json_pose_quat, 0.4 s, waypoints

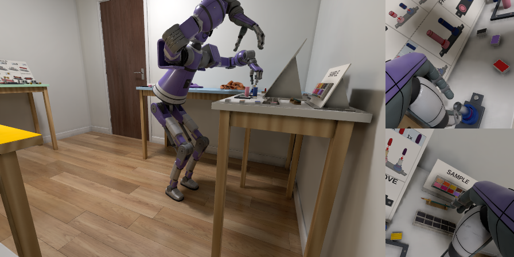R 562 -204 1076, 0 0 -100, 100 0 0, 96, tips 15 -12 123, 21 106 124, 4 106 125, -13 107 122. L 432 276 925, -1 0 -100, -88 47 0, 12, tips 15 -27 125, 16 -65 126, 6 -44 72, -10 -40 64. Base. Camera 910 -1029 929, -60 76 -26, 78 62 2
{"right": {"position": [0.562, -0.204, 1.076], "rotation": [0.000, -0.707, -0.707, 0.002], "gripper": 0.096, "thumb": [0.015, -0.012, 0.123], "index": [0.021, 0.106, 0.124], "middle": [0.004, 0.106, 0.125], "ring": [-0.013, 0.107, 0.122]}, "left": {"position": [0.432, 0.276, 0.925], "rotation": [0.003, 0.517, -0.856, -0.001], "gripper": 0.012, "thumb": [0.015, -0.027, 0.125], "index": [0.016, -0.065, 0.126], "middle": [0.006, -0.044, 0.072], "ring": [-0.010, -0.040, 0.064]}, "base": [0.000, 0.000, 0.000]}

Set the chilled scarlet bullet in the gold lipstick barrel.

{"right": {"position": [0.562, -0.203, 1.076], "rotation": [-0.001, -0.707, -0.707, 0.000]}, "left": {"position": [0.451, 0.317, 0.945], "rotation": [0.002, 0.433, -0.901, 0.000], "gripper": 0.023, "thumb": [0.015, -0.020, 0.124], "index": [0.015, -0.073, 0.126], "middle": [0.006, -0.044, 0.074], "ring": [-0.010, -0.040, 0.066]}, "base": [-0.001, 0.000, 0.001]}
